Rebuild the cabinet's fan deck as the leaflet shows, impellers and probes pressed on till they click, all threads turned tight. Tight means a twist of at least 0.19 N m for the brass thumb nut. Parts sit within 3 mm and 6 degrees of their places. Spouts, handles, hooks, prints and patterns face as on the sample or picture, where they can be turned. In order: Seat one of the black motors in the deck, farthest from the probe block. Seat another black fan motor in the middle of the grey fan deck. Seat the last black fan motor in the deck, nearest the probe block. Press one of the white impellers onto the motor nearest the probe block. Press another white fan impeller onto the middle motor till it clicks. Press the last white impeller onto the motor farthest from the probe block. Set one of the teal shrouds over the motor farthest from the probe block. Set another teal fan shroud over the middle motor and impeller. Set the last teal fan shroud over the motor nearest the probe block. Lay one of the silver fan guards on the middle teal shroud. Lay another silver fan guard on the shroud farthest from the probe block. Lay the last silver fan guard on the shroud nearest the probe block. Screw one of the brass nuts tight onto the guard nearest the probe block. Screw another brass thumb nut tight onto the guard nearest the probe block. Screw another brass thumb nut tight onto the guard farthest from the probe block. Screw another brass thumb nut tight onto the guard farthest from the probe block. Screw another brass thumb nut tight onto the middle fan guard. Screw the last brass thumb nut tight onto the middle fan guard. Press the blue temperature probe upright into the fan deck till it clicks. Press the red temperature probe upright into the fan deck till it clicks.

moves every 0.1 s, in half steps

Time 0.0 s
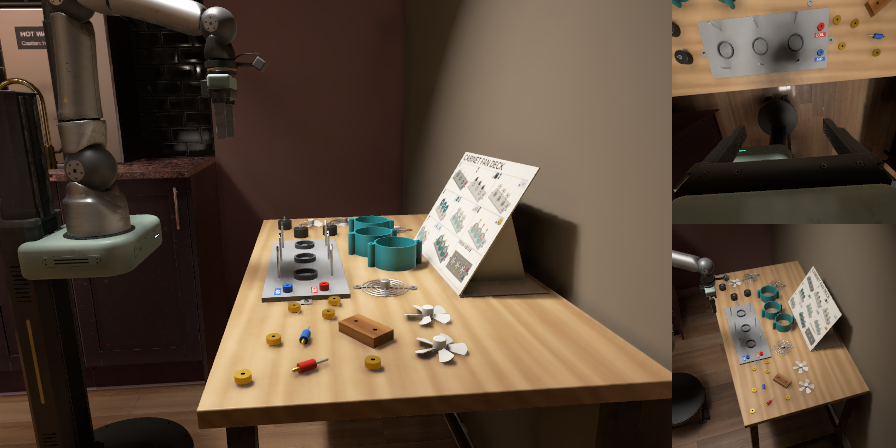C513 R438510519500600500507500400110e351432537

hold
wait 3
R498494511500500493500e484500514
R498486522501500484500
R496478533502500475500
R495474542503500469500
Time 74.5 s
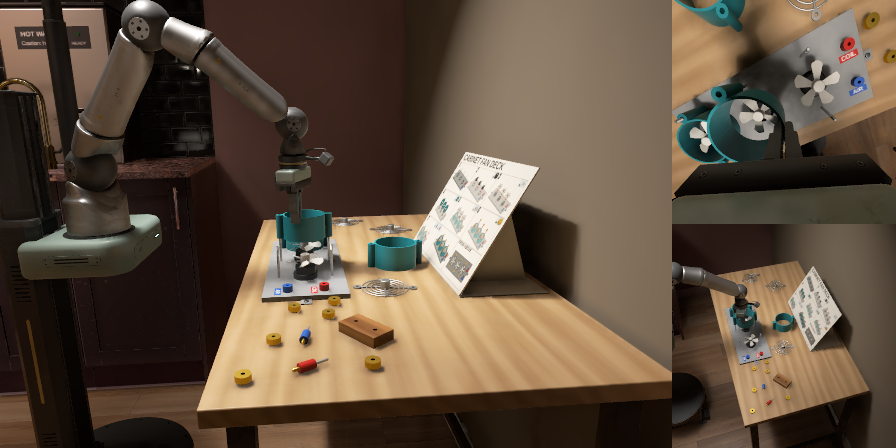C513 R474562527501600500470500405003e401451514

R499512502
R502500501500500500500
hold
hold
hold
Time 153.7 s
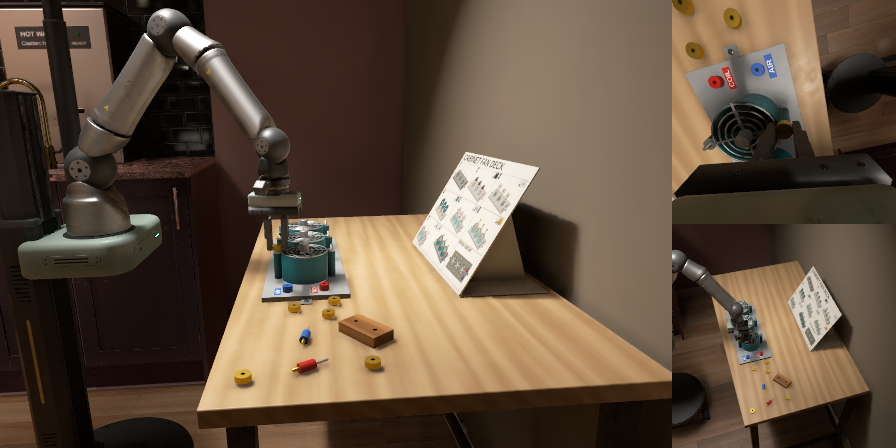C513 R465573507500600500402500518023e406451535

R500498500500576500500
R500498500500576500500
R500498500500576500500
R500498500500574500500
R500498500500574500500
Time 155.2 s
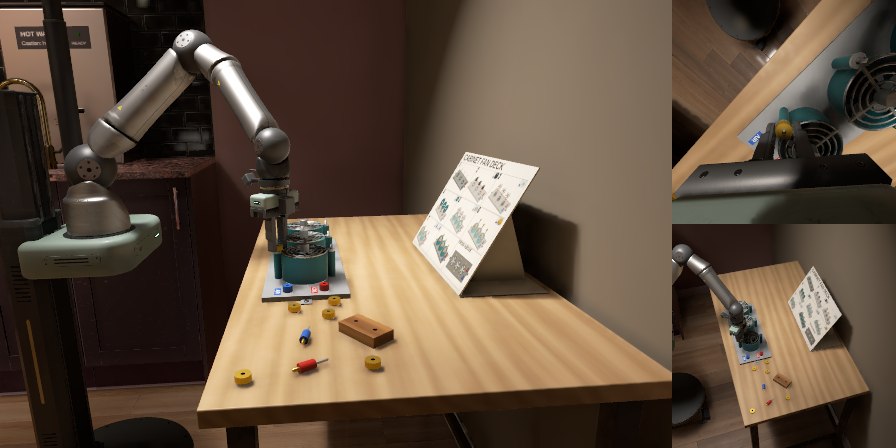C513 R465573507500600500558500582023e413458556

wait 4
R500496500
hold
hold
R500496500500500500510
hold
hold
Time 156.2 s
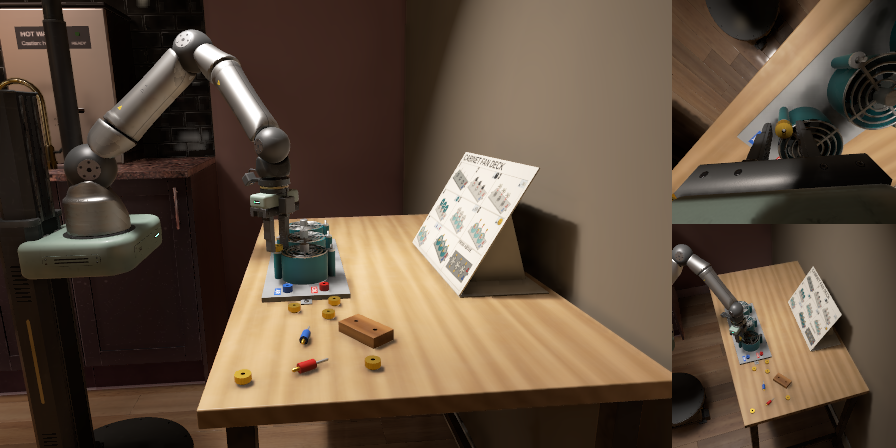C513 R465572507500600500558500581033e413458556

hold
R498500499500476500500
R498500499500432500500
R500500500500402500500
R500500500500394500500
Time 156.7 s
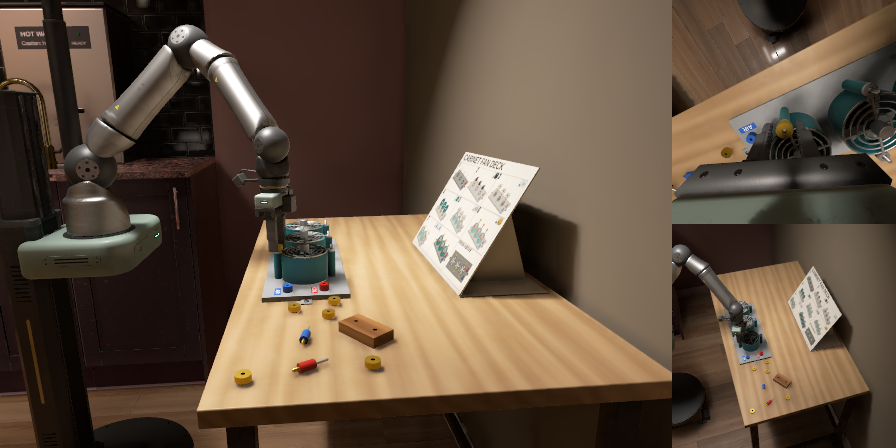C513 R465572507500600500518500598033e411456551

R500500500500392500500
R500500500502392501500
R500500500502392501500
R500500500500392500500
R500500500500394500500
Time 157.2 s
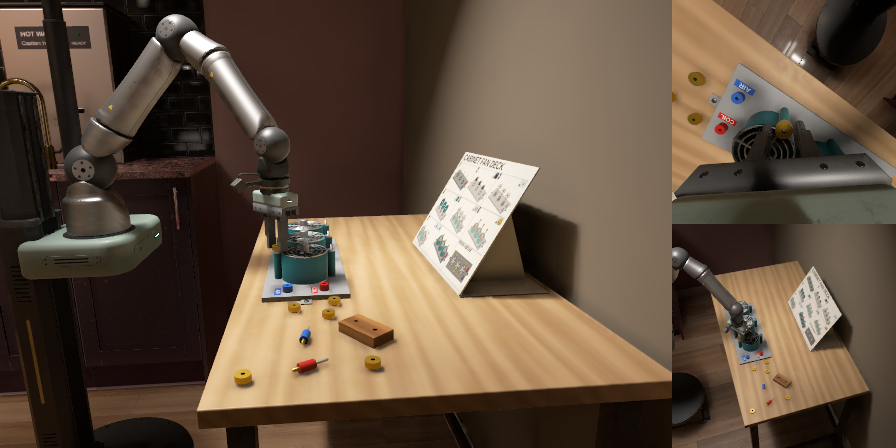C513 R465572507500600500424500565033e408452541

R500500500500394500500
R500500500500392500500
R500500500500392500500
R500500500500394500500
R500500500500394500500
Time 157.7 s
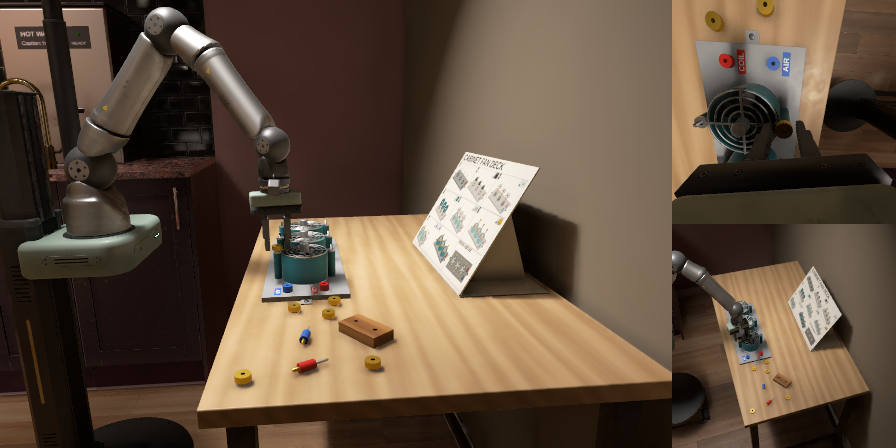C513 R465572507500600500402500479033e405450532

R500500500502392501500
R500500500502392501500
R500500500500418500500
R499498502500460500500
hold
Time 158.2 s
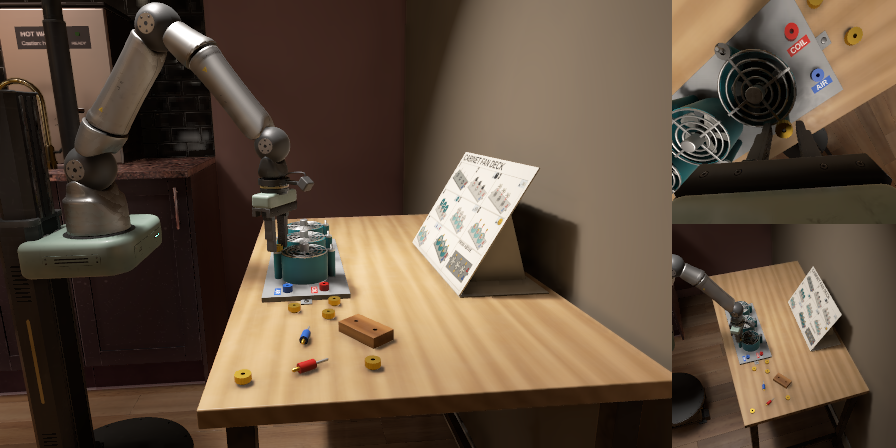C513 R465572507500600500455500411033e403450525

R500500500
R500502500500502500467
hold
R500500500
hold
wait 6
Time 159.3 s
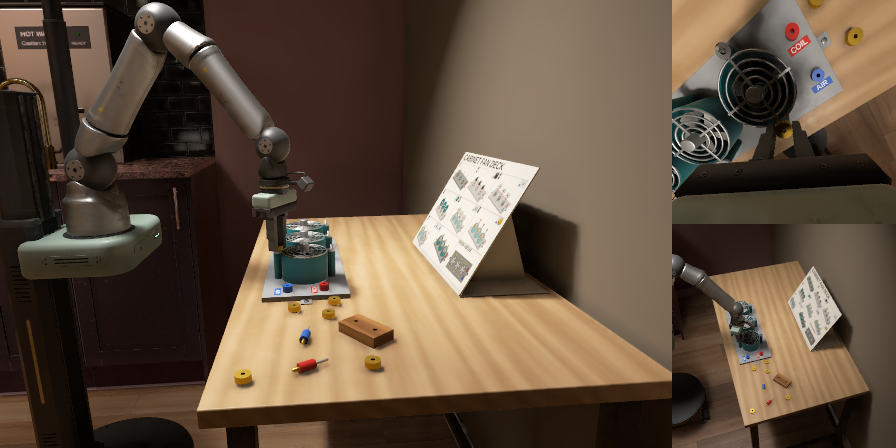C513 R465572507500600500455500411023e404450525

R500500500500530500500
R500500500500560500500
R500500500500572500500
R500500500500572500500
R500500500500572500500
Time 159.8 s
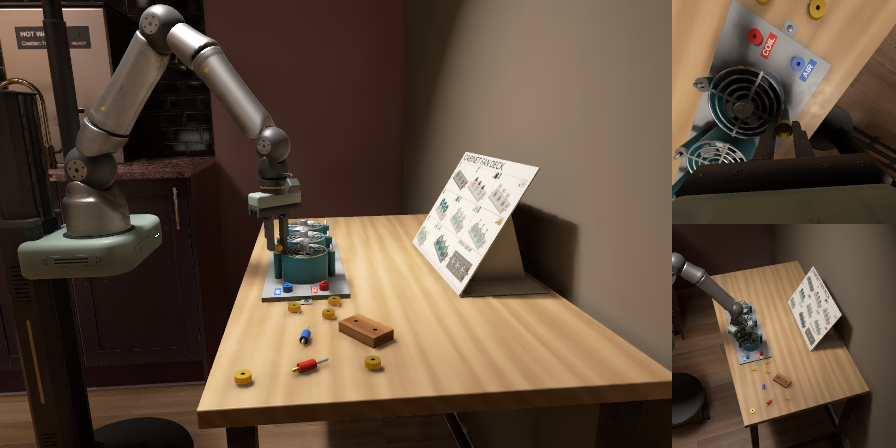C513 R465572507500600500418500443023e405450529

R500500500500574500500
R500500500500574500500
R500500500500572500500
R500500500500476500500
R500500500500444500500
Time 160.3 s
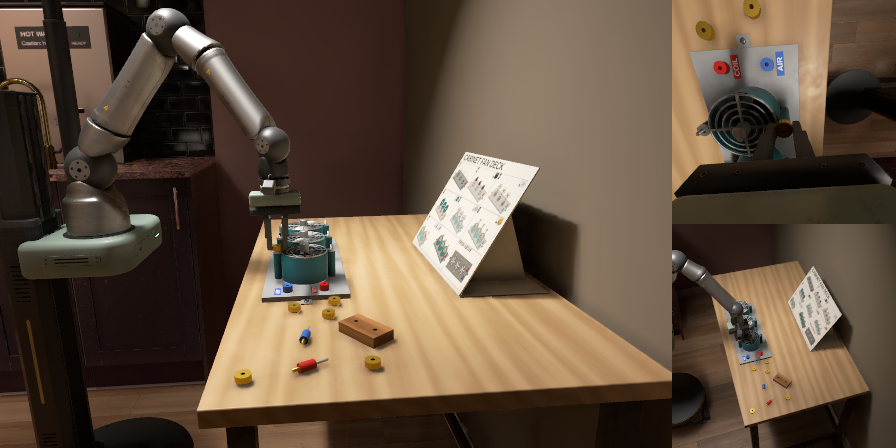C513 R465572507500600500402500479024e406450533

hold
hold
hold
R500500500500518500500
R500500500500536500500
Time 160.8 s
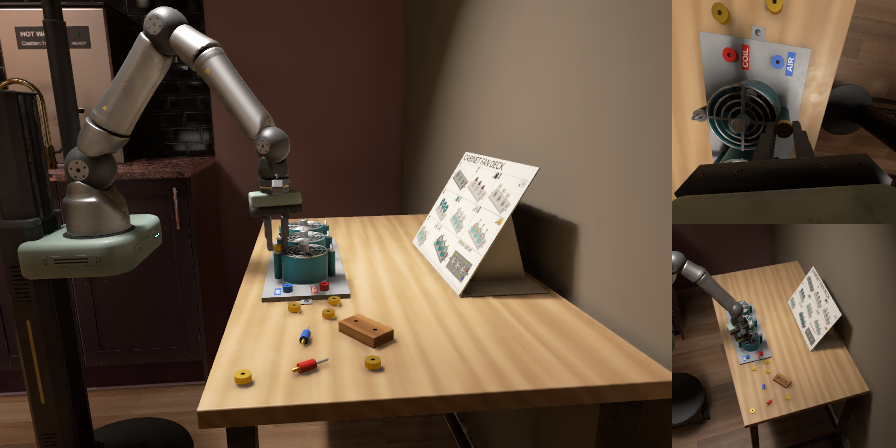C513 R465572507500600501404500474023e406450532

R500500500500530500500
hold
hold
R500500500500530500500
R500500500500560500500
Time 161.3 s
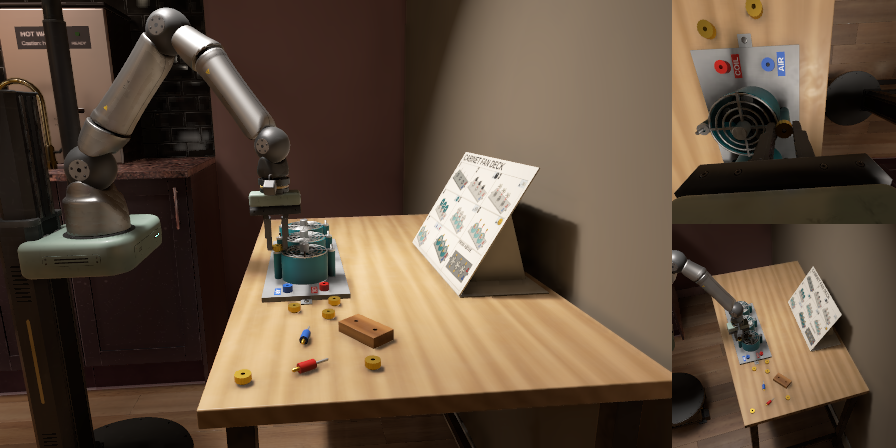C513 R465572507500600501400500495023e406451534

R500500500500570500500
R500500500500564500500
R500500500500542500500
hold
hold
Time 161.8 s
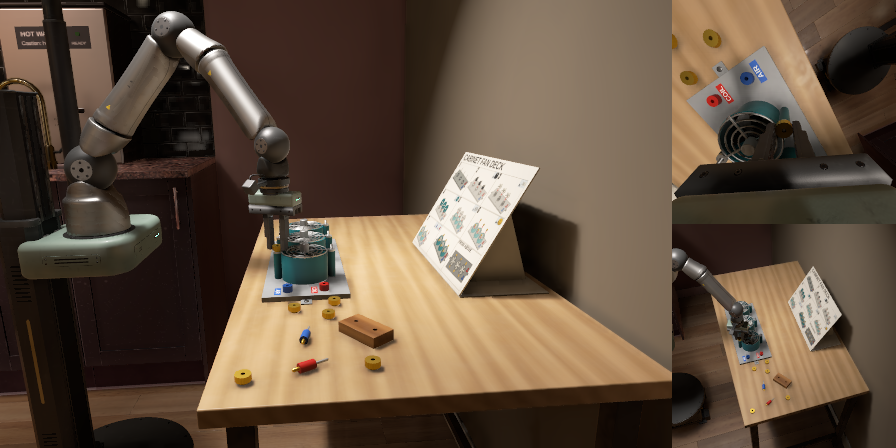C513 R465572507500600501407500537023e407451538

R500500500500502500510
hold
hold
hold
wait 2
R499478497500498500500
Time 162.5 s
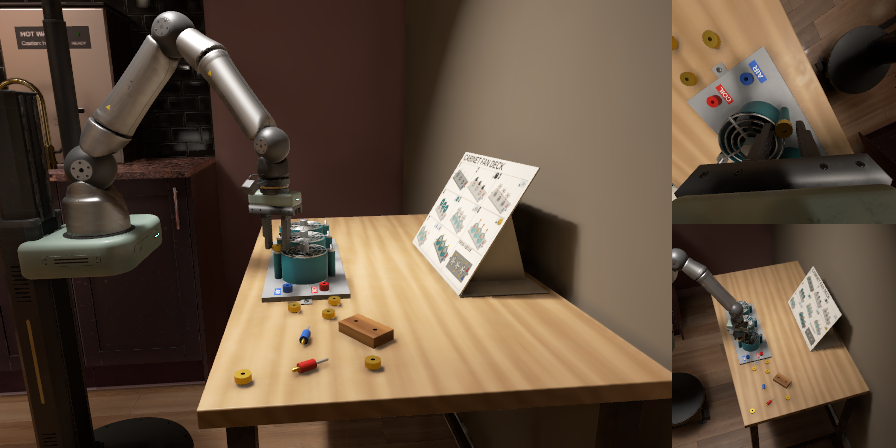C513 R465572507500600501407500538033e407451538

R500458486500494500500
R498458454500480500500
R499472423499464502500
R500492406500458500500
R498510402500454500500
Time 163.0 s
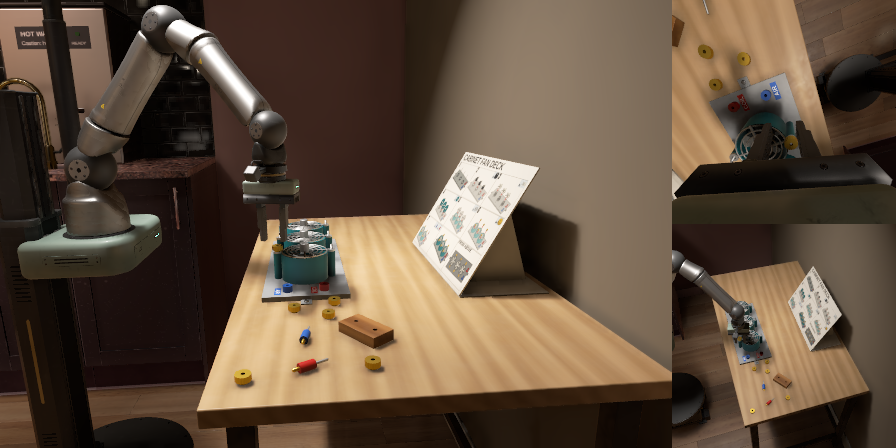C513 R465564492500600500401500515033e405450531

R498520397500454500500
R497522399500454500500
R499520400500454500500
R499520400500454500500
R499520400498454499500
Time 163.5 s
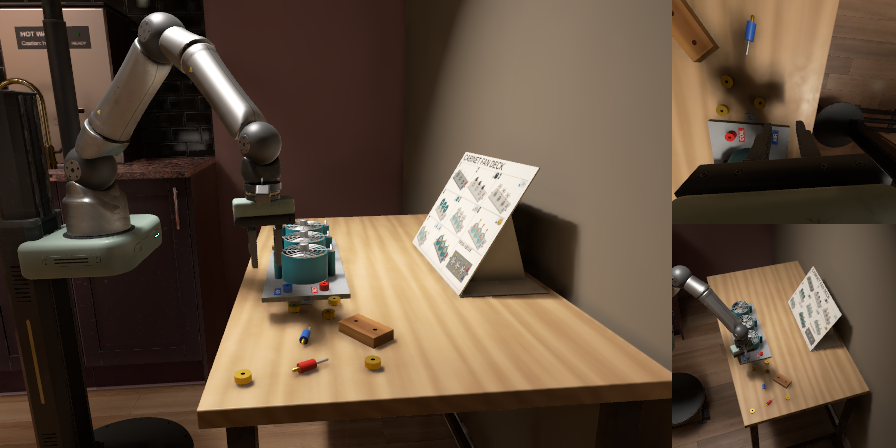C513 R464570464499600501404500471033e410458512

R497520399498454499500
R497520399500454500500
R499522400500454500500
R499522400498454499500
R499520400498454499500
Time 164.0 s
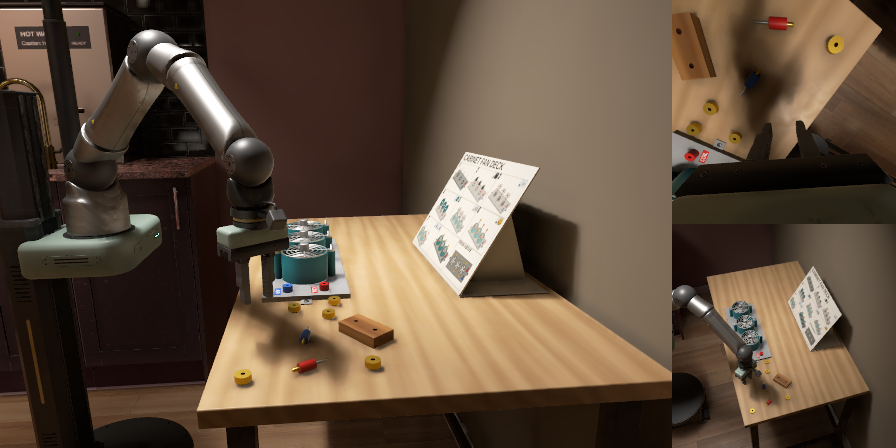C513 R464575436500600500426500433033e411470492

R499520400500454500500
R499520400500454500500
R500522403498454499500
R498524409498458499500
R498524435500470500500
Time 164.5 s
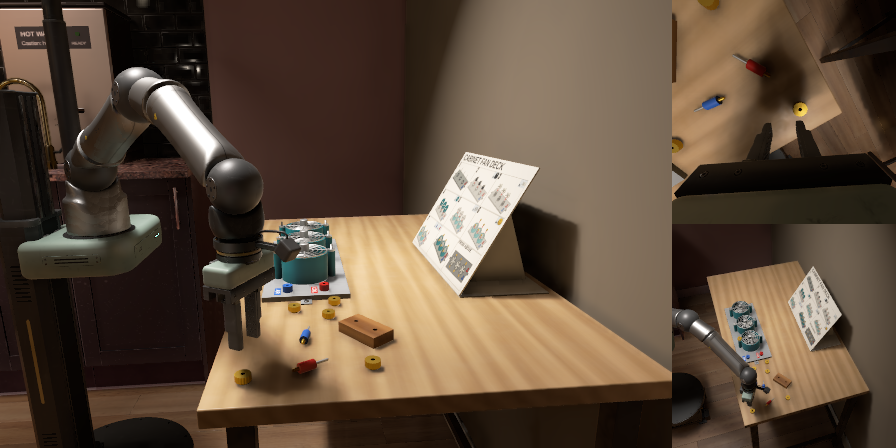C513 R464581409500600500461500408033e409490474

R500522462500482500500
R501512484
hold
R500500500
hold
hold
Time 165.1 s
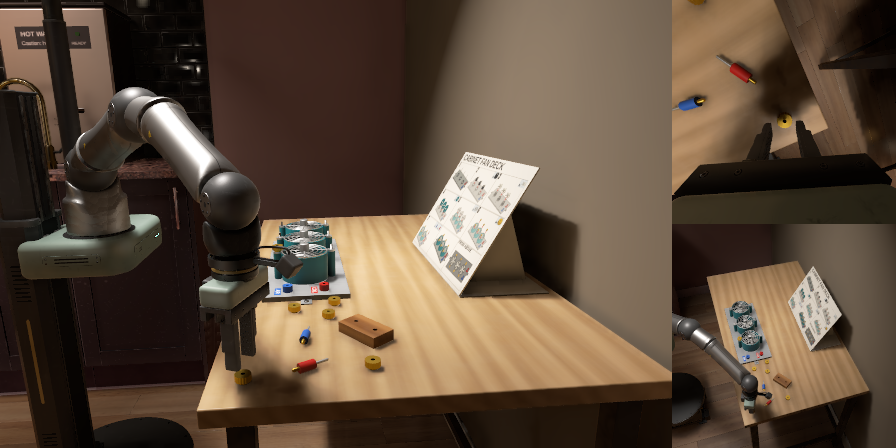C513 R464584404500600500469500405033e409497470

hold
R501516498
R504530498501500498500
R504532498
R501524498
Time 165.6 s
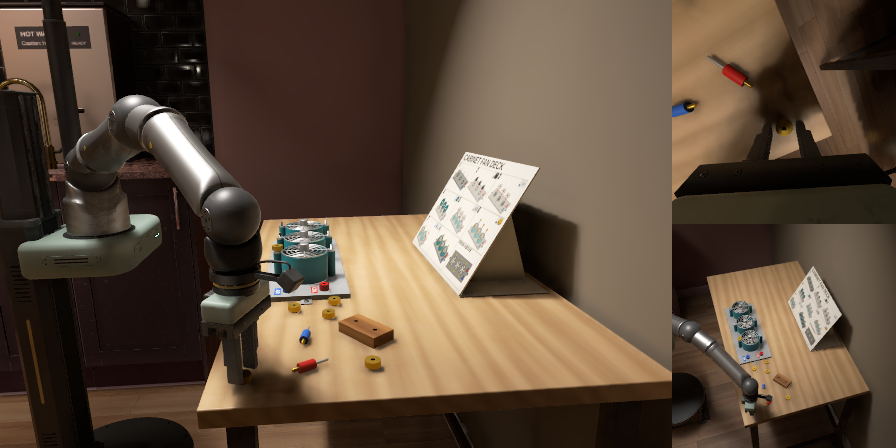C513 R464590403500600500469500405033e410500469

R500516500
R500508500
hold
R500502500500500500467
hold
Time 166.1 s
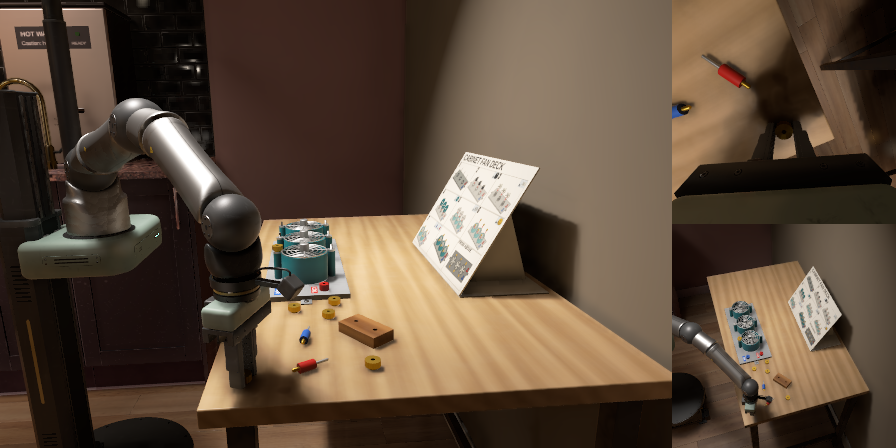C513 R464592403500600500469500405025e410502469

hold
hold
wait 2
R505486515500486500500
R511472535500466500500
R521466565498438499500
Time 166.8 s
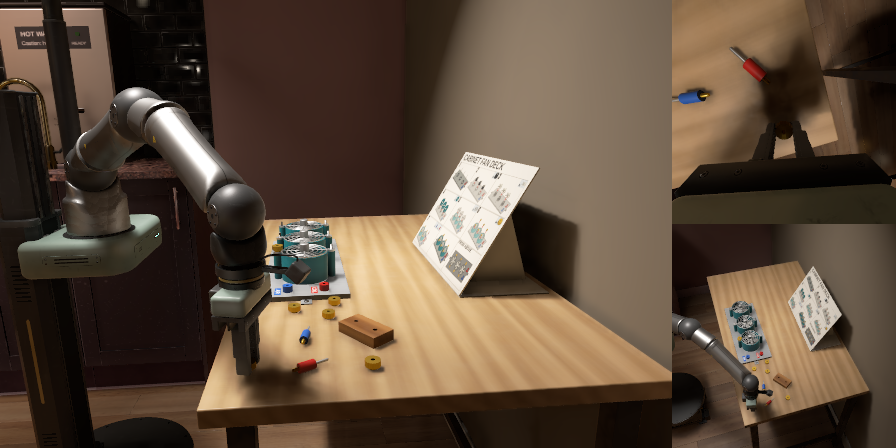C513 R465589407501600500481500402023e410497470

R526472587500414500500
R531472597500404500500
R530474599500402500500
R530474599500402500500
R530474599502402501500
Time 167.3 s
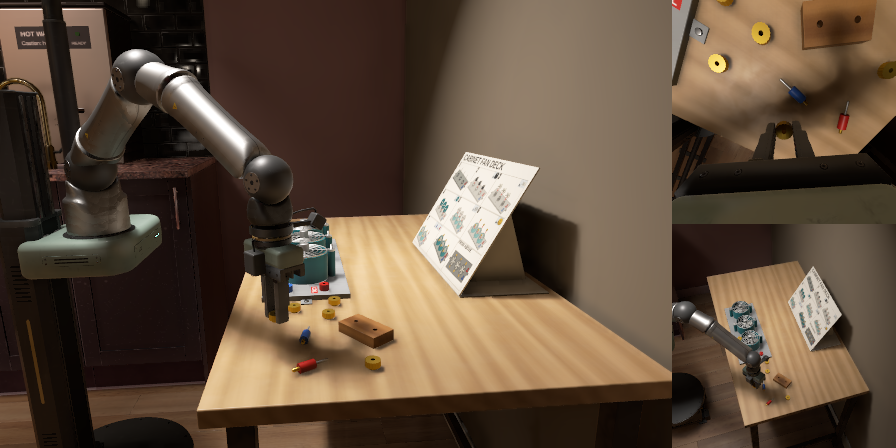C513 R474581436501600500571500430023e409479480

R530476599501402503500
R530476599500402500500
R530474599500402500500
R530474599500402500500
R532476600502402501500
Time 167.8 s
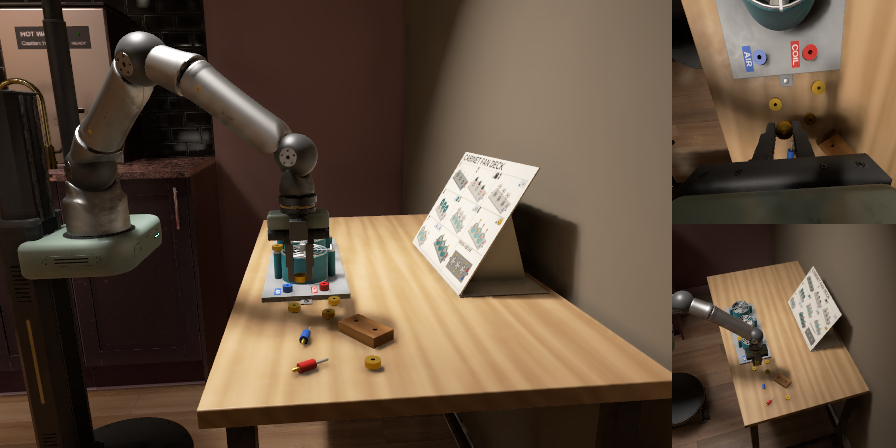C513 R482574464500600500599500517023e408471488

R531476597502402501500
R531476597500400500500
R530476599500400500500
R530476599503402499500
R530476599503404499500
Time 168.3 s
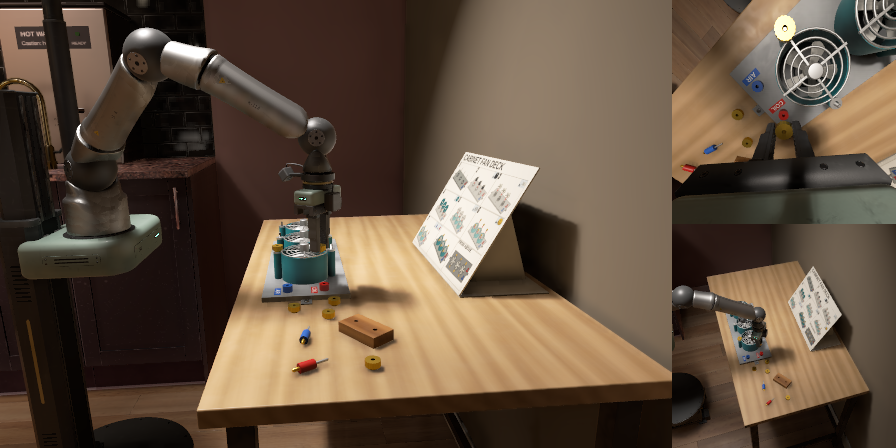C513 R490567491500600500544500590023e409468493

R529482596500404500500
R527492593500408500500e522518507
R520508567500436500500e518532483
R510520532500466500500e512540470
R504518512503486499500e507528478
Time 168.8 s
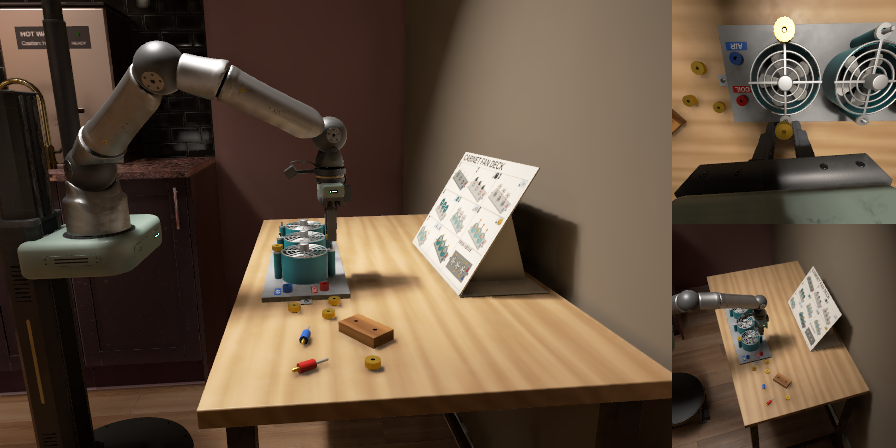C513 R496568509499600500484500599023e414474492

R502508504e503510492
R500502500500500500500e501502498
R500502500
hold
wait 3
R498502499
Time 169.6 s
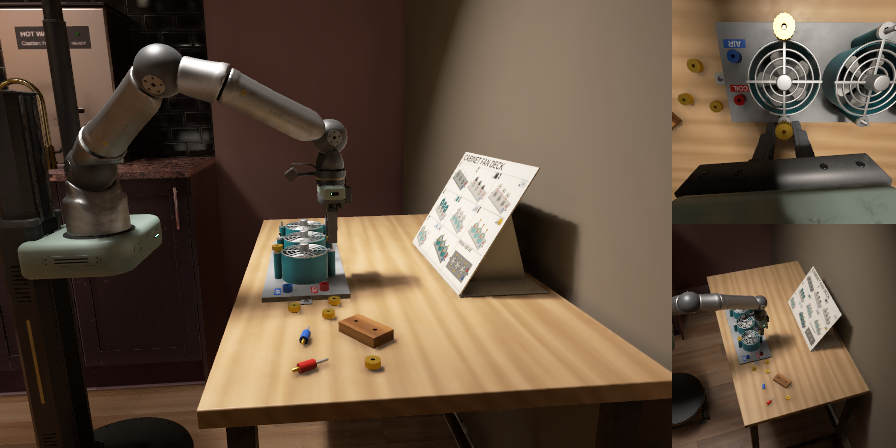C513 R496569509500600500484500599023e414476491

R497506501498500499500
R498508499
R500510500
R500512500
R500510500
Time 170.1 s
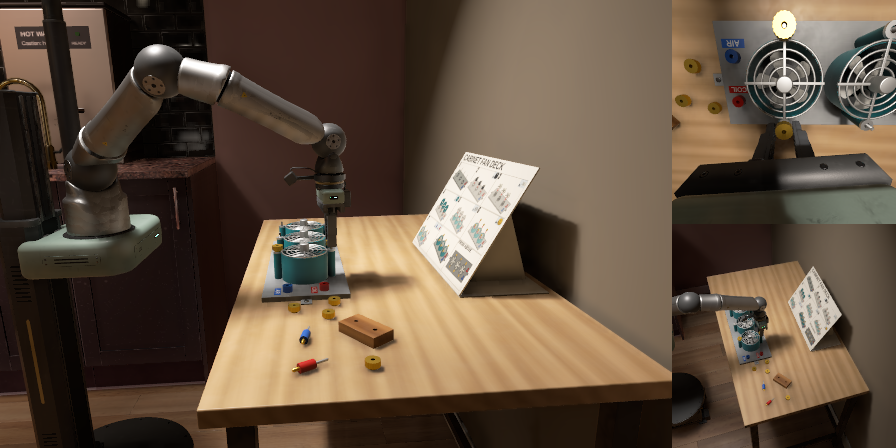C513 R495571509500600499484501599023e415476491

R500506500
hold
hold
R500504500500544500500
R500504500500590500500
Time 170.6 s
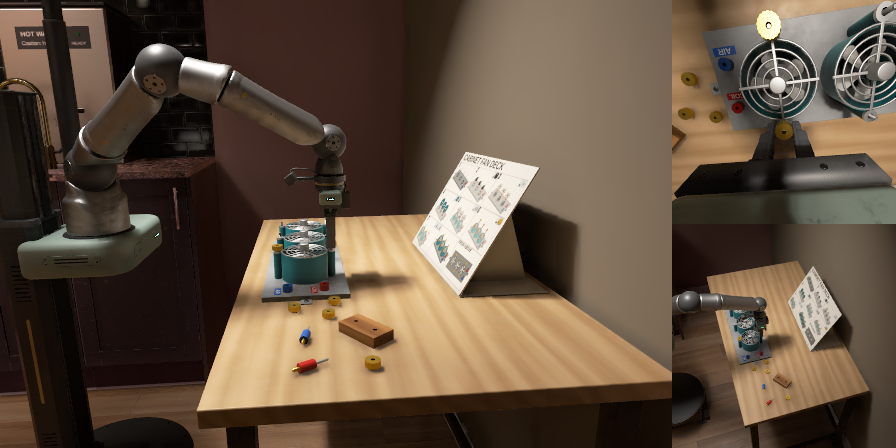C513 R495571509500600500507501600023e415476492

R500504500500608500500
R500504500500610500500
R500504500500608500500
R500504500500608500500
R498504499500610500500
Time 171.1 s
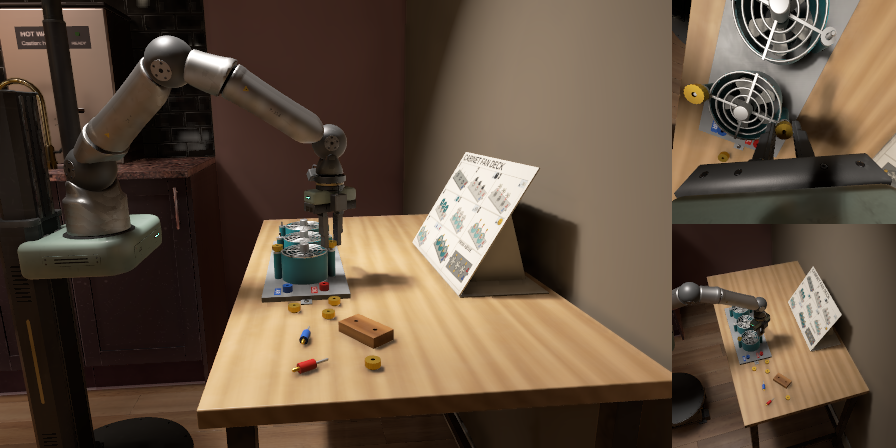C513 R495572509500600500589500546023e416471500

R498504499498610499500
R498504499498608499500
R498504499500608500500
R498504499500610500500e506494525
R498504499500610500500
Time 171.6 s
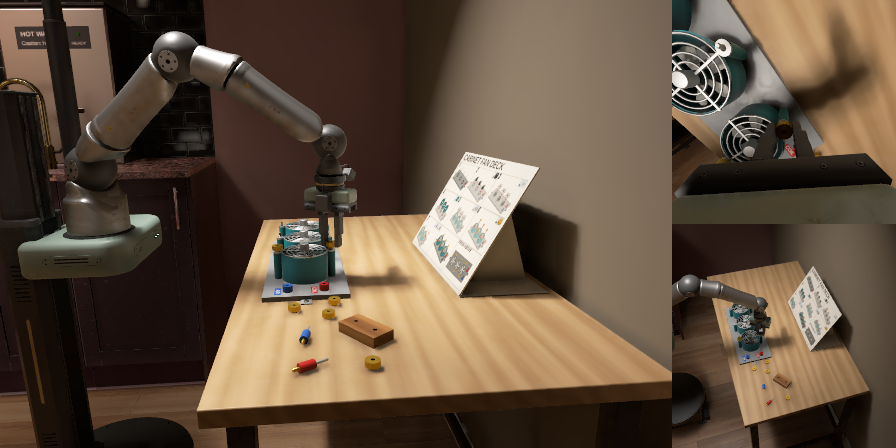C513 R496572509500600500585500448023e418467509

R498504499500610500500
R497504498499610502500
R497504498499608502500
R496504500500608500500
R496504500500610500500
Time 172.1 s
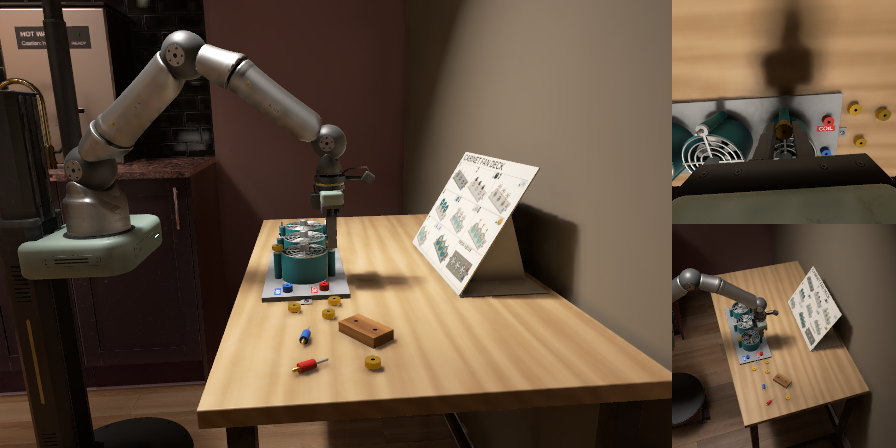C513 R496572509501600500499500400023e419465517

R497504501501610503500
R497504501501608503500
R497504501500610500500
R497504501500610500500
R497504501502608501500
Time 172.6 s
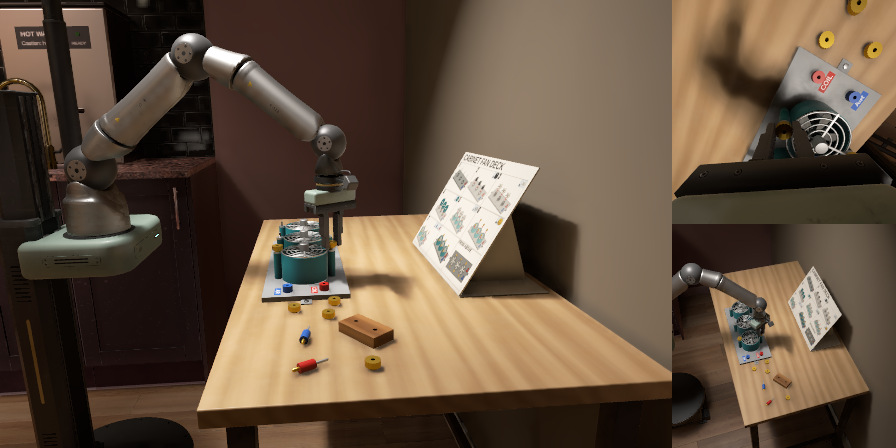C513 R496572509500600500419500441023e421465527

R497504501500608500500
R497504501500610500500
R499504502500610500500
R499504502500610500500
R499504502500608500500
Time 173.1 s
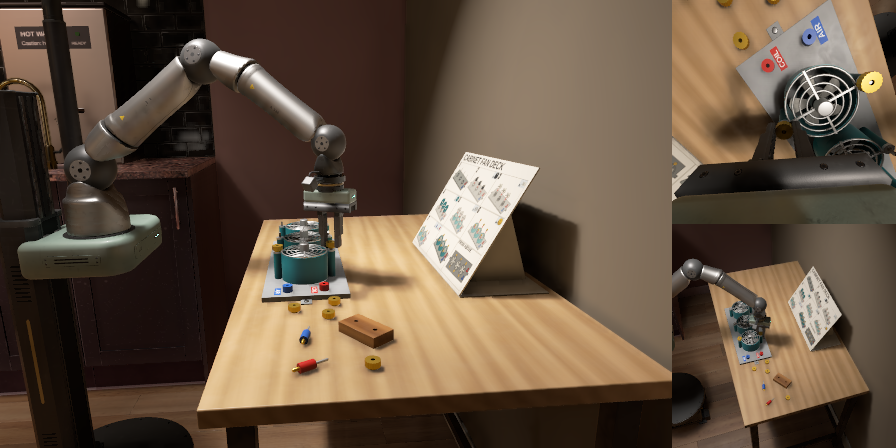C513 R495572509500600500412500548023e423467536

R499504502500608500500
R499504502500610500500
R499504502500610500500
R500504500500608500500
R500504500500606500500
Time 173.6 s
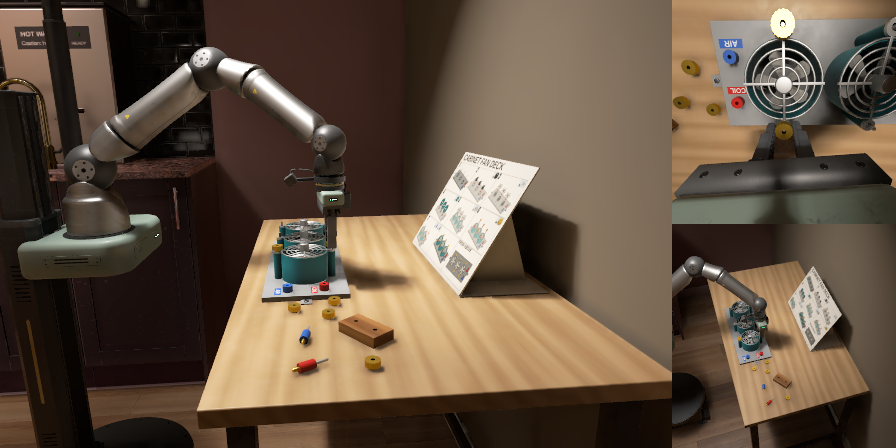C513 R495572509500600500495500600023e425470546

R500504500498586499500
R500504500500562500500
R500504500500552500500
R498506499499552502510e511524535
R500506500500536500500e513530543
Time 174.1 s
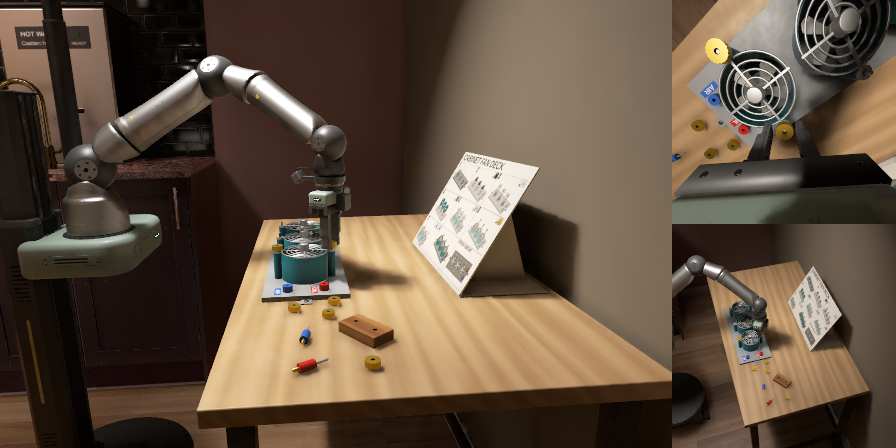C513 R495572509499600500550501587033e427474553

R500504500500514500500
hold
hold
R502500501500468500500
R502500501500424500500
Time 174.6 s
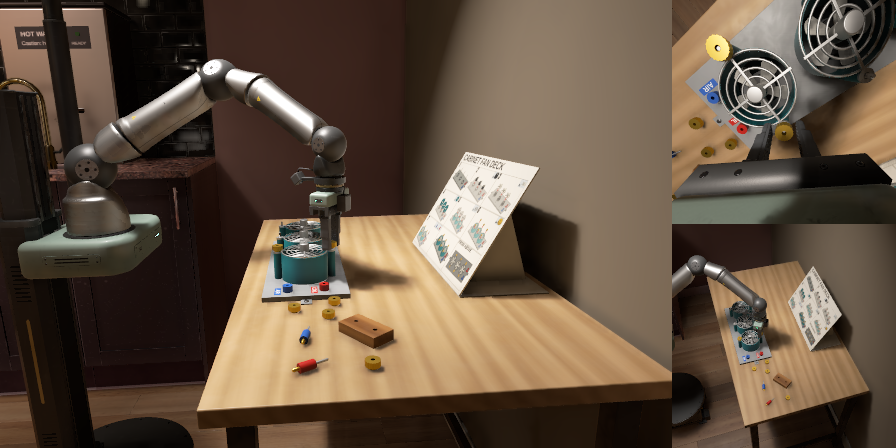C513 R495572509500600500536500593033e428476555

R501498498500398500500
R500500500500392500500
R500500500500392500500
R500500500500392500500
R500498500500392500500
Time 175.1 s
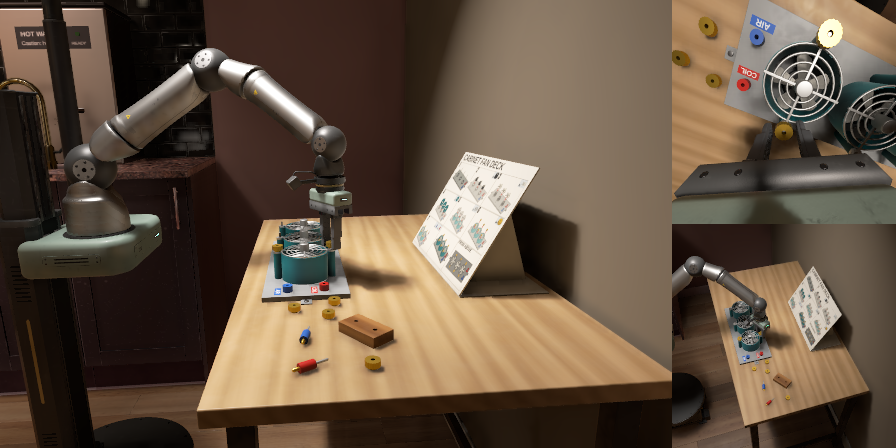C513 R495572509500600499439501579033e425470547

R500500500502394501500
R500500500502394501500
R500500500500392500500
R500500500500392500500
R500500500502394501500
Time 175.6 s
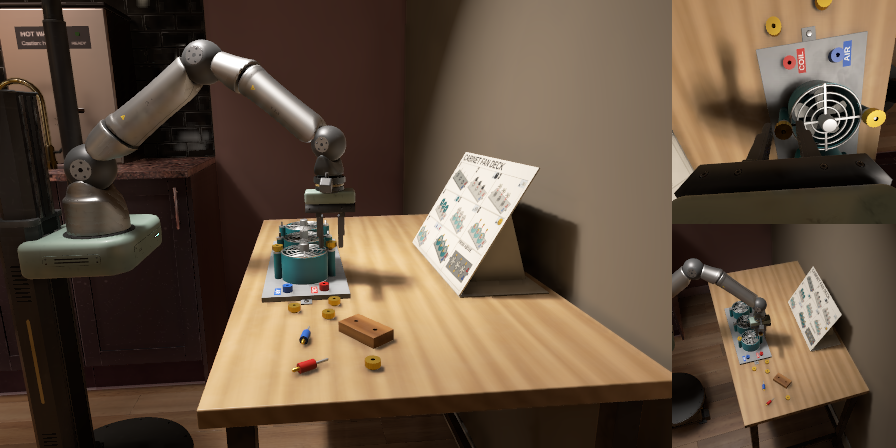C513 R495572509500600500401500488033e423467538

R500500500502394501500
R500500500500392500500
R500500500500392500500
R500500500500392500500
R502498501500394500500
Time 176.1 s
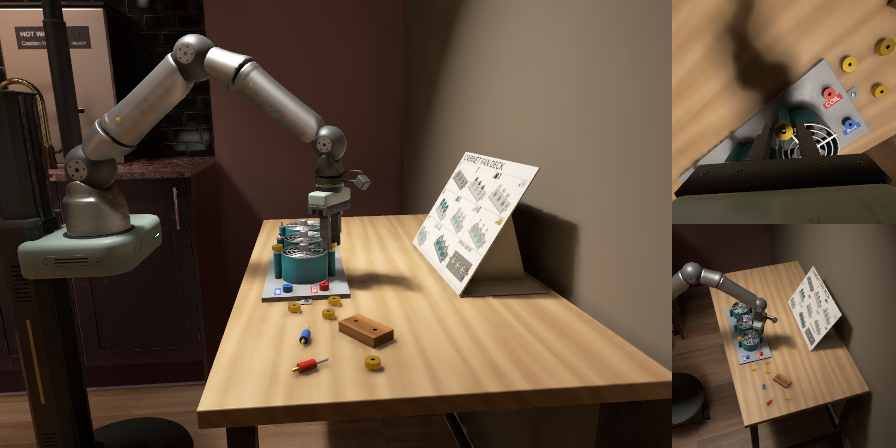C513 R496572509500600500459500409033e421465528

R500500500502394501500
R500500500502394501500
R500500500500392500500
R500500500500392500500
R500500500500394500500
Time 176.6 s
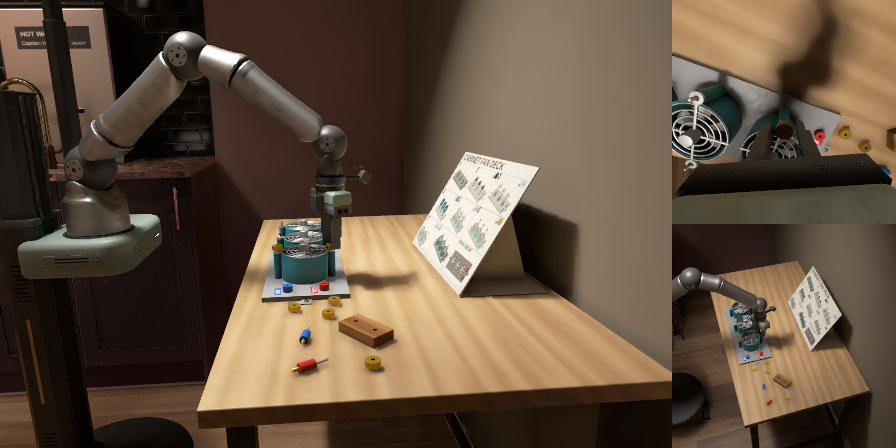C513 R496572509500600500557500418033e420466519

R500500500500394500500
R500500500500392500500
R500500500500392500500
R500500500500392500500
R500500500500394500500
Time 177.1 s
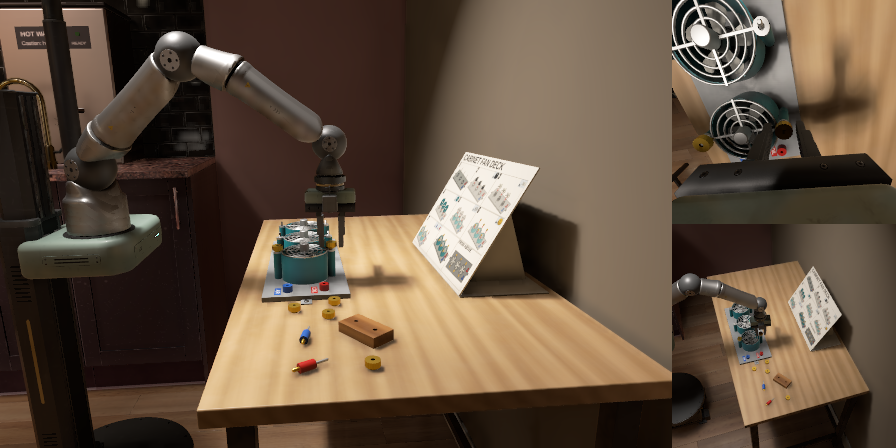C513 R496572509500600500600500506033e418467510

R500502500502394501500
R500500500500392500500
R501500498500392500500
R500500500500394500500
R500500500500394500500
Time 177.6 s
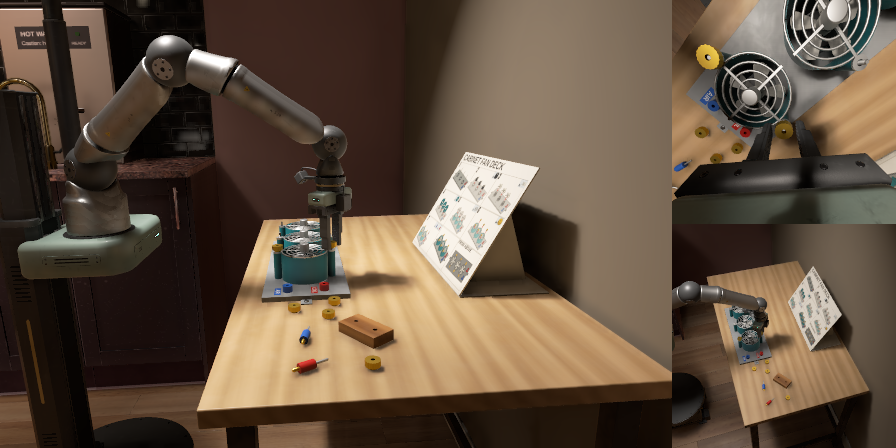C513 R496572509500600499547501589033e417470501

R500498500500402500500
R502500501500416500500
R502502501502426501500e495528459
R500500500500452500500e494530456
R499500497500482500500
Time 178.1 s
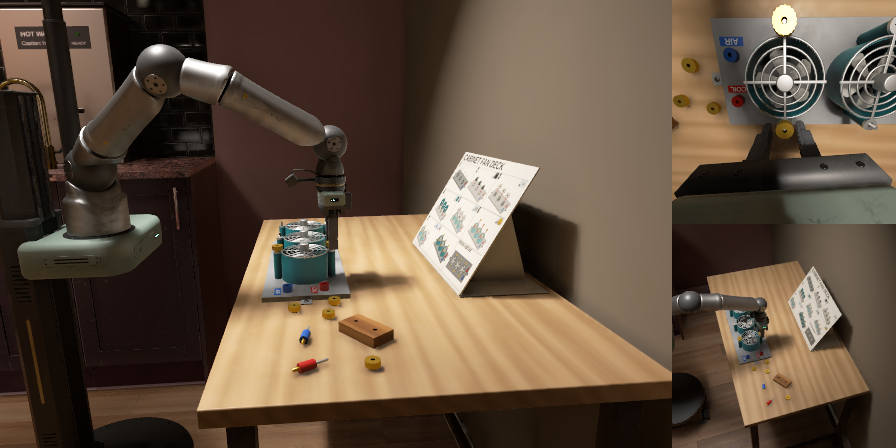C513 R496572508500600499484501599033e415476492

hold
R502500501500502500467
hold
R500500500500500500500
hold
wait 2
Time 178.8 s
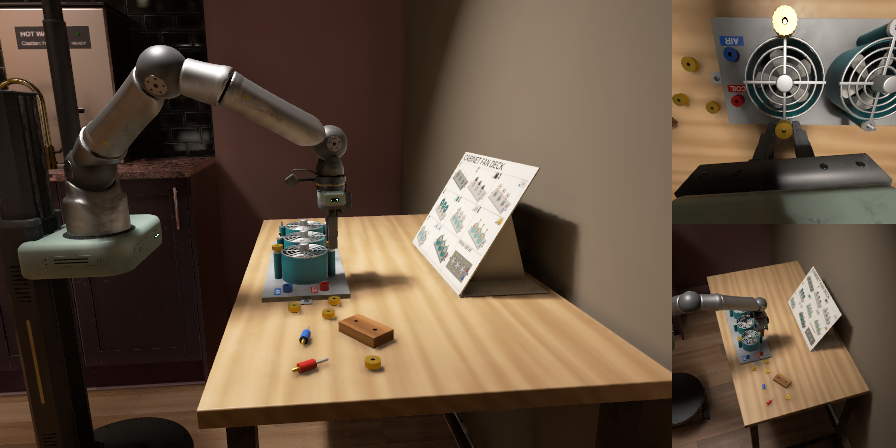C513 R496572509500600499483501599023e415476491

R500500500500546500500
R500500500500592500500
R500500500500606500500
R500500500500606500500
R499500502500608500500
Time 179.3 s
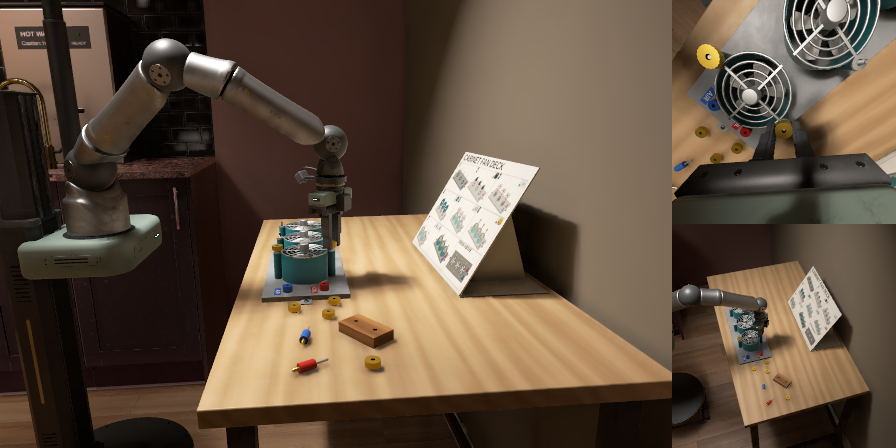C513 R496572509500600500564500577023e416472498

R499500502500608500500
R499500502500608500500
R501500503498608499500
R501500503500606500500
R501500503500606500500
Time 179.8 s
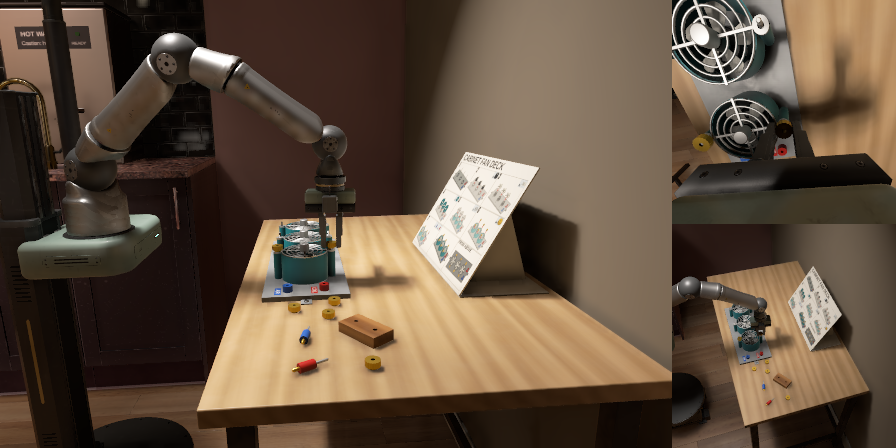C513 R495572508499600500599501485023e417468507

R501500503500608500500
R501500503500608500500
R503500502500606500500
R503500502500606500500e507496526
R503500502498608499500
